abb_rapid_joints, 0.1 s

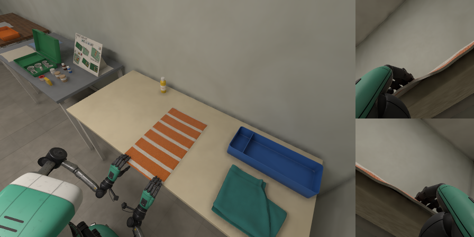R joints 52 49 -80 117 -80 -76 113, 557 -105 765, 97 7 -21, 21 0 98, 80, tips 15 -1 125, 21 94 125, 3 95 125, -13 95 122, -28 95 106. L joints 83 48 -114 119 -65 -97 115, 552 120 765, 97 0 -23, -23 0 -97, 80, tips 15 1 125, 21 -95 125, 4 -95 125, -13 -95 122, -27 -94 107. Torso joints 89. Base. Camera 304 -437 1761, 55 39 -74, 59 -80 1
T_ROB_R: MoveAbsJ [52.2,49.4,-80.3,117.4,-80.2,-75.9,112.9], vmax, fine, tool0;
T_ROB_R: g_MoveTo 80.3;
T_ROB_R: Set_thumb [14.9,-0.8,124.5];
T_ROB_R: Set_index [21.0,94.5,125.3];
T_ROB_R: Set_middle [3.4,94.6,124.9];
T_ROB_R: Set_ring [-13.0,95.3,121.8];
T_ROB_R: Set_little [-28.1,95.3,106.3];
T_ROB_L: MoveAbsJ [82.8,47.6,-114.1,119.0,-65.5,-96.8,115.4], vmax, fine, tool0;
T_ROB_L: g_MoveTo 80.4;
T_ROB_L: Set_thumb [14.8,0.7,124.6];
T_ROB_L: Set_index [21.3,-94.7,125.4];
T_ROB_L: Set_middle [3.9,-94.7,125.2];
T_ROB_L: Set_ring [-12.8,-95.3,121.6];
T_ROB_L: Set_little [-27.4,-94.3,107.3];
Set_torso [89.2];
Set_base [0.0,0.0,0.0];

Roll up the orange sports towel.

T_ROB_R: MoveAbsJ [51.7,48.5,-81.0,115.5,-83.9,-77.6,114.7], vmax, fine, tool0;
T_ROB_R: g_MoveTo 78.7;
T_ROB_R: Set_thumb [14.9,-0.7,124.5];
T_ROB_R: Set_index [21.0,93.8,125.5];
T_ROB_R: Set_middle [3.4,93.0,124.4];
T_ROB_R: Set_ring [-13.0,95.1,121.8];
T_ROB_R: Set_little [-28.0,94.8,106.9];
T_ROB_L: MoveAbsJ [82.8,46.3,-115.7,117.1,-67.9,-99.2,116.4], vmax, fine, tool0;
T_ROB_L: g_MoveTo 77.4;
T_ROB_L: Set_thumb [14.8,0.6,124.6];
T_ROB_L: Set_index [20.8,-92.1,125.5];
T_ROB_L: Set_middle [3.9,-92.0,125.2];
T_ROB_L: Set_ring [-12.7,-95.2,121.7];
T_ROB_L: Set_little [-27.8,-96.0,106.5];
